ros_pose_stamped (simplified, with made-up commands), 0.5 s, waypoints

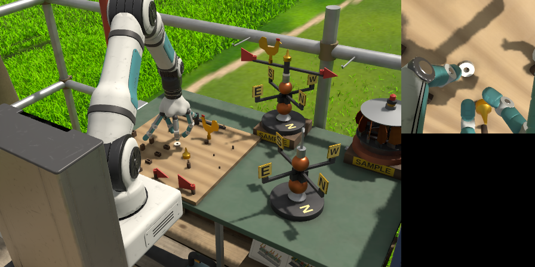R 589 236 71, -1 -1 -100, -28 -96 1, 36, tips 0 -26 147, 110 -35 132, 15 21 147, -15 20 147, -110 -35 132. Base. Camera -421 -590 901, 68 49 -54, 56 -83 -5
pose: {position: {x: 0.5894, y: 0.2363, z: 0.0708}, orientation: {x: 0.990, y: -0.140, z: -0.002, w: 0.003}}
gripper: {position: 0.0356}
thumb: {thumb_x: 0.0000, thumb_y: -0.0260, thumb_z: 0.1466}
index: {index_x: 0.1102, index_y: -0.0354, index_z: 0.1317}
middle: {middle_x: 0.0150, middle_y: 0.0210, middle_z: 0.1468}
ring: {ring_x: -0.0152, ring_y: 0.0205, ring_z: 0.1465}
little: {little_x: -0.1097, little_y: -0.0354, little_z: 0.1321}
base: {forward: 0.0000, left: 0.0000, turn_left: 0.000}

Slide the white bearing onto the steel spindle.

pose: {position: {x: 0.5899, y: 0.2404, z: 0.0494}, orientation: {x: 0.990, y: -0.140, z: -0.001, w: 0.002}}
thumb: {thumb_x: 0.0000, thumb_y: -0.0259, thumb_z: 0.1467}
index: {index_x: 0.1133, index_y: -0.0366, index_z: 0.1287}
middle: {middle_x: 0.0155, middle_y: 0.0207, middle_z: 0.1470}
ring: {ring_x: -0.0155, ring_y: 0.0207, ring_z: 0.1467}
little: {little_x: -0.1138, little_y: -0.0366, little_z: 0.1280}
base: {forward: -0.0001, left: 0.0001, turn_left: 0.000}
